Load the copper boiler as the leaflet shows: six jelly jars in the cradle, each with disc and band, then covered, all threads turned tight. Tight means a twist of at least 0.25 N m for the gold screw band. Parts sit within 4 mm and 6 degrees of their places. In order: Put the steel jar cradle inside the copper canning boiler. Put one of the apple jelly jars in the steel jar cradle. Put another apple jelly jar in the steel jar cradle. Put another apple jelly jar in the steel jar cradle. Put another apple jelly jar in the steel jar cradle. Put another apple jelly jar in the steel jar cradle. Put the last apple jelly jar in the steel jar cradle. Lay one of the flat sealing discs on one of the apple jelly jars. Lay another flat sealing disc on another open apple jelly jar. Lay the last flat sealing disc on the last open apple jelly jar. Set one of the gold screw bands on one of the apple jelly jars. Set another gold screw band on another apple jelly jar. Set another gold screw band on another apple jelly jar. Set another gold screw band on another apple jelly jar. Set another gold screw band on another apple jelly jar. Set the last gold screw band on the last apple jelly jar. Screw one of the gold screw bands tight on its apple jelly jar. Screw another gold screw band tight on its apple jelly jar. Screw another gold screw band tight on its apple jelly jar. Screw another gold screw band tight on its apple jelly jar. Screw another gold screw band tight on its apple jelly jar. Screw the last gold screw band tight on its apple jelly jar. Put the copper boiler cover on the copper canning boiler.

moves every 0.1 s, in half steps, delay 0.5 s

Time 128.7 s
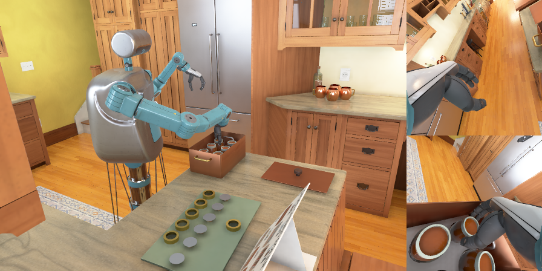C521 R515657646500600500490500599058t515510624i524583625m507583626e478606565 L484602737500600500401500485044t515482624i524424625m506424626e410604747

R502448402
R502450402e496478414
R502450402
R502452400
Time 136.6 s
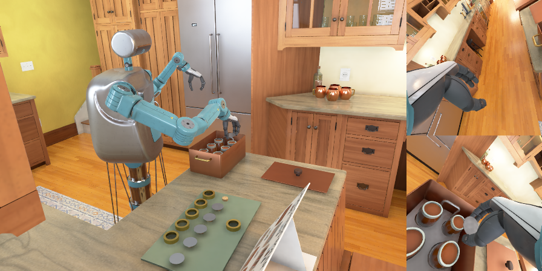C521 R532644630506600503572494569045t515517625i524577625m507577626e477606546 L484602737500600500401500485044t515482624i524424625m506424626e410604747

hold
R500524500
R500544500498500500500
R500548500
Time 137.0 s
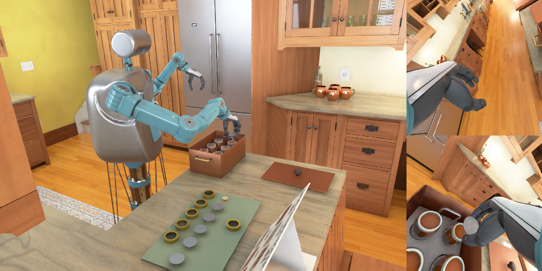C521 R533645635506600502575494565045t515517625i524577625m507577626e478606554 L484602737500600500401500485044t515482624i524424625m506424626e410604747

R500538500498500500500
R500530498
R500520500
R500512500
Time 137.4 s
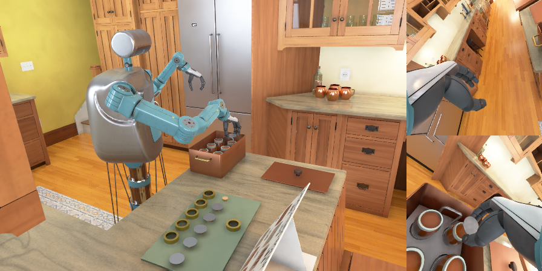C521 R533649635506600502575494566045t515517625i524577625m507577626e478607554 L484602737500600500401500485044t515482624i524424625m506424626e410604747

hold
Ri500499500
hold
hold
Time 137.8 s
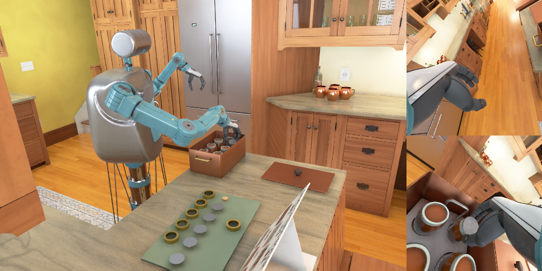C521 R533656635506600501575495566045t515517625i524577625m507577626e476611555 L484602737500600500401500485044t515482624i524424625m506424626e410604747

Rt499495500i500504500m500504500
Rt499494500i500505500
Rt500495500
Rt500499500
R500486500
R500460498
R496438484t500499500i500501500m500502500
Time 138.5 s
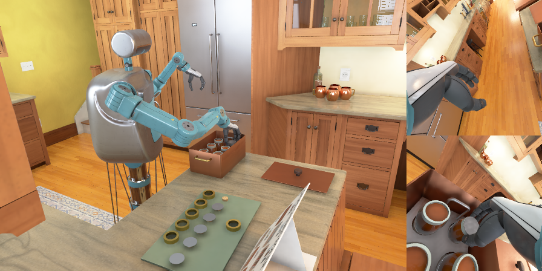C521 R533657635506600501575495566047t515516625i524578626m507578626e476611555 L484602737500600500401500485044t515482624i524424625m506424626e410604747

R491428458
R487434430e503474428
R482456408500500502500e492480410
R480472394
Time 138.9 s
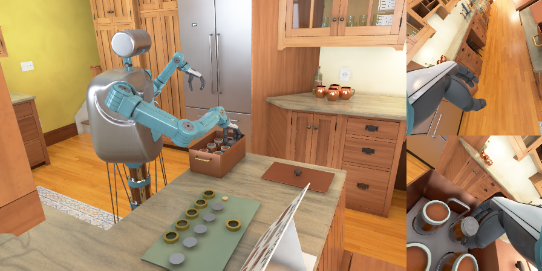C521 R533656635506600501575495566054t515512625i524582625m507581626e476611555 L484602737500600500401500485044t515482624i524424625m506424626e410604747

R478478390500500504500
R478480390
R478484390498500504500
R478490390
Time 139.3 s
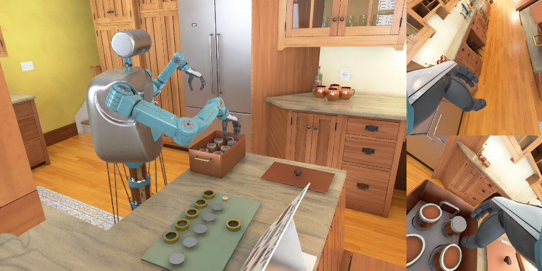C521 R531642627507600501575494566056t515511625i524582625m507583626e477606546 L484602737500600500401500485044t515482624i524424625m506424626e410604747

R478496390
R478504390500500504500
R480510390
R480518392
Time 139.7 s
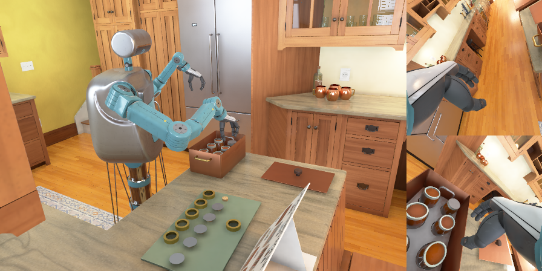C521 R526637605506600501575495565056t515511625i524583625m507583625e471604526 L484602737500600500401500486044t515482624i524424625m506424626e410604747

R480526392498500502500e431468437
R480534394
R480540398500500502500
R480546400
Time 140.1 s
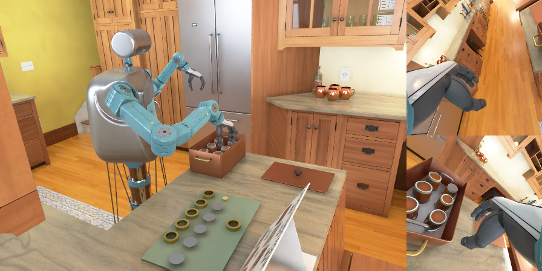C521 R522636582504600501576496565056t515511625i524583625m507583625e459600508 L484602737500600500401500486044t515482624i524424625m506424626e410604747

R482550400500500502500
R482552402
R482554404498500502500
R482552404498500502500
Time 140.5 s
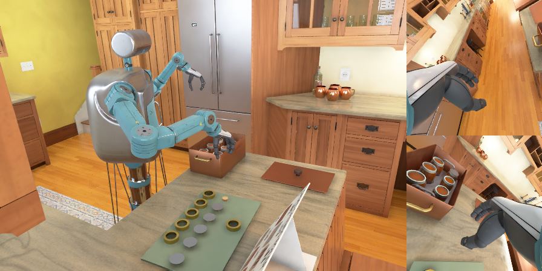C521 R517641559503600500575498566056t515511625i524583625m507583625e444594494 L484602737500600500401500486044t515482624i524424625m506424626e410604747

R482550408500500502500
R484544420
R487534438
R493520462
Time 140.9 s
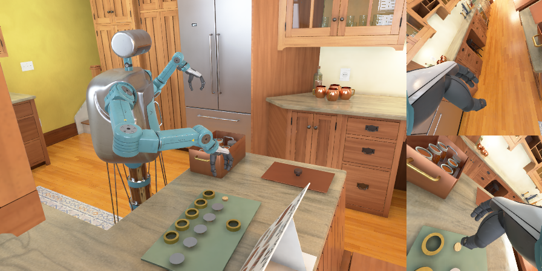C521 R512652536502600501575498566056t515511625i524583625m507583625e431589488 L484602737500600500401500485044t515482624i524424625m506424626e410604747

R496510484498500502500
hold
hold
hold
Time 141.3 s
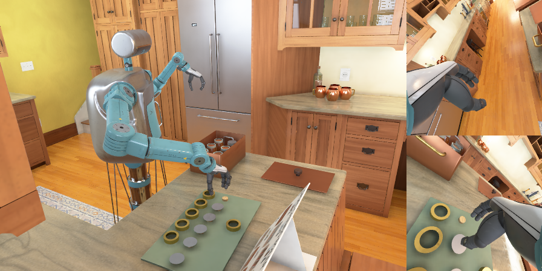C521 R509661519501600501575499566056t515511625i524583625m507583625e427588486 L484602737500600500401500485044t515482624i524424625m506424626e410604747

hold
R502516500
R502534500
R500546500
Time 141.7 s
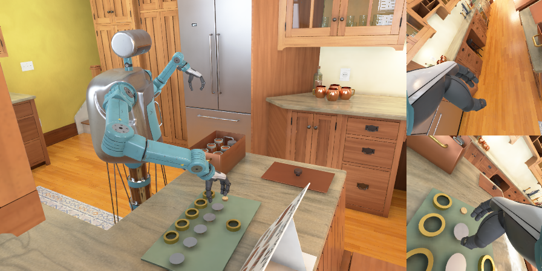C521 R508664514500600500575500566056t515511625i524583625m507583625e426588486 L484602737500600500401500485044t515482624i524424625m506424626e410604747

R500544500
R500540500
R500532500
R500518500
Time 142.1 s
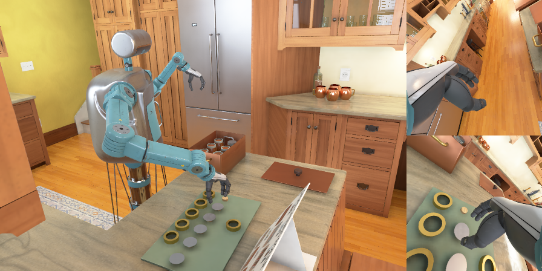C521 R508666514500600500575500566056t515511625i524583625m507583625e427589487 L484602737500600500401500485044t515482624i524424625m506424626e410604747

R500506500
hold
R500500500t500503500i500497500m500497500
Rt500505500i500495500m500495500
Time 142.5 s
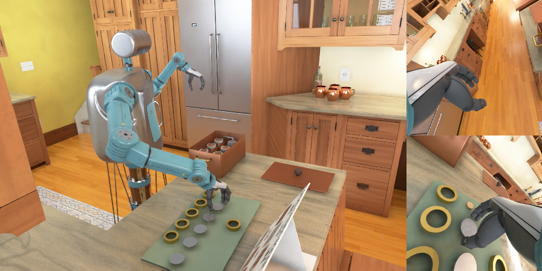C521 R508675514500600500575500566056t515511625i524583625m507583625e429594488 L484602737500600500401500485044t515482624i524424625m506424626e410604747

Ri500495500m500495500
Rt500502500i500499500m500499500
Rt500502500i500499500m500499500
Rt500501500m500499500
Ri500498500m500498500
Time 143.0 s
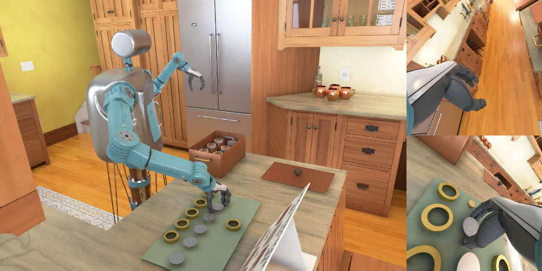C521 R508677514500600500575500566056t515512625i524582625m507582626e429596489 L484602737500600500401500485044t515482624i524424625m506424626e410604747

Ri500499500m500499500
Rt500501500
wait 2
R500488500
R500476500
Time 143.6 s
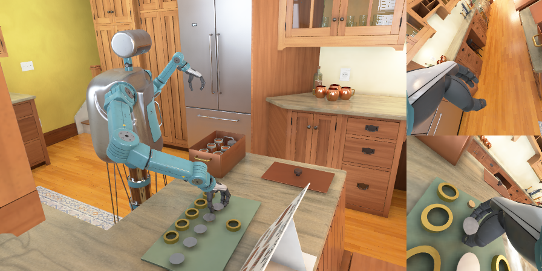C521 R508677514500600500575500566046t515516625i524577626m507577626e429596489 L484602737500600500401500485044t515482624i524424625m506424626e410604747

R500472500
R500478500
R500486500
hold
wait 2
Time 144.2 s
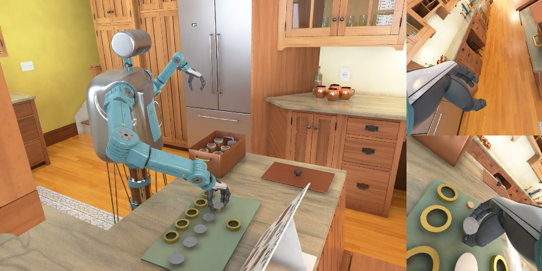C521 R508674514500600500575500566045t515517625i524577626m507577626e429594488 L484602737500600500401500485044t515482624i524424625m506424626e410604747

R500476504
R502450514500496500500
R503436544500490500500
R502440578502484500500
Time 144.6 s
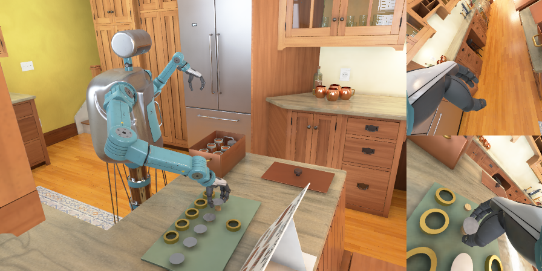C521 R508671514500600500575500566045t515517625i524577626m507577626e428592488 L484602737500600500401500485044t515482624i524424625m506424626e410604747

R504444596502480500500e522494504
R504448602502478500500
R504450604502478500500
R504452604502478500500
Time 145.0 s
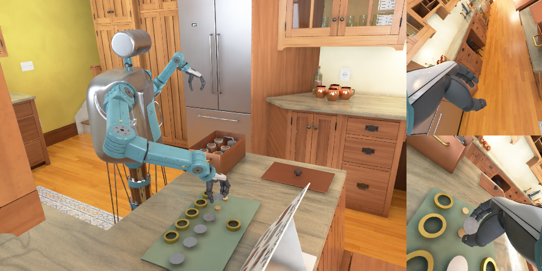C521 R508664516500600500574500567045t515517625i524577626m507577626e427590487 L484602737500600500401500485044t515482624i524424625m506424626e410604747

R504452606502478500500
R504456606500478500500
R504460608500478500500
R506466610502478500500
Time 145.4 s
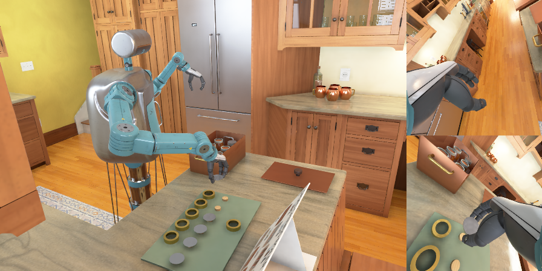C521 R509653536500600501564499577045t515517625i524577626m507577626e431589488 L484602737500600500401500485044t515482624i524424625m506424626e410604747

R506472612502476500500
R504478612502476500500e573516561
R504486612502476500500e571512567
R506492614502476500500
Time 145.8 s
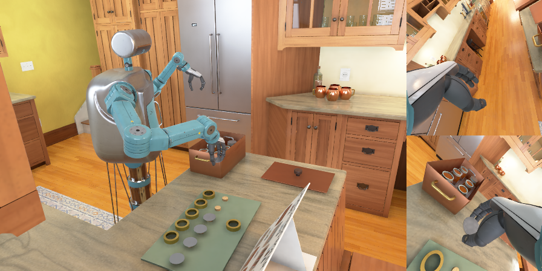C521 R510643559500600501551499586045t515517625i524577626m507577626e441593493 L484602737500600500401500485044t515482624i524424625m506424626e410604747

R506498616502476500500
R504504614500476500500
R504512614500476500500
R504516612502476500500
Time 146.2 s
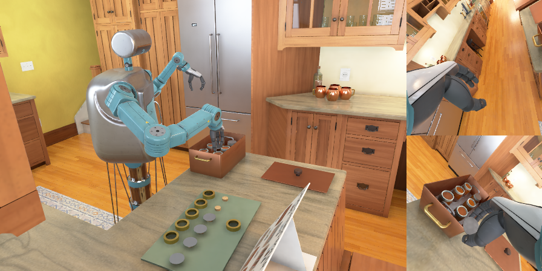C521 R511638582500600502535499594045t515517625i524577626m507577626e456598504 L484602737500600500401500485044t515482624i524424625m506424626e410604747

R504520612502478500500
R506520612502478500500
R504520610502478498500
R504520604502478498500
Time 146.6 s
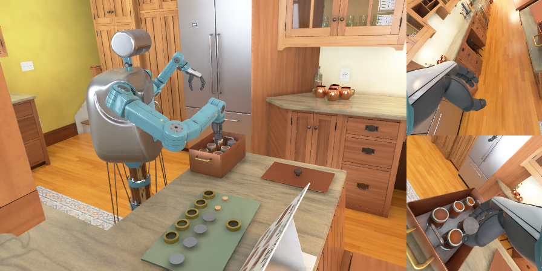C521 R513638609499600502516499599045t515517625i524577626m507577626e473602526 L484602737500600500401500485044t515482624i524424625m506424626e410604747

R502518582502482498500
R503512558502488500500
R501506530
hold
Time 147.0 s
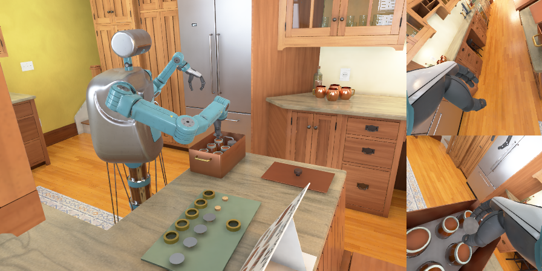C521 R514642630497600502501498600045t515517625i524577626m507577626e478603543 L484602737500600500401500485044t515482624i524424625m506424626e410604747

R500500500500500498500
hold
hold
R504524498
